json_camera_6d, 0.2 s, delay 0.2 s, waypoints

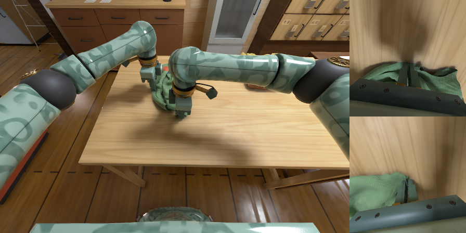R 24 -8 488, -2 57 82, -1 82 -57, 5. L -95 -130 575, 1 57 82, 9 -82 57, 5. Base. Head 0 55. Camera 411, 0 -57 -82
{"right": {"position": [0.024, -0.008, 0.488], "rotation": [1.000, 0.017, 0.012, -0.007, 0.819, -0.574], "gripper": 0.005}, "left": {"position": [-0.095, -0.130, 0.575], "rotation": [-0.996, -0.064, 0.058, 0.086, -0.816, 0.571], "gripper": 0.005}, "base": [0.000, 0.000, 0.000], "head": [-0.002, 0.962]}

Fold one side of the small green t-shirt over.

{"right": {"position": [0.026, -0.012, 0.490], "rotation": [1.000, 0.013, 0.003, -0.009, 0.814, -0.580], "gripper": 0.007}, "left": {"position": [-0.097, -0.130, 0.575], "rotation": [-0.996, -0.068, 0.054, 0.087, -0.815, 0.572], "gripper": 0.006}, "base": [0.000, 0.000, 0.000], "head": [-0.007, 0.962]}
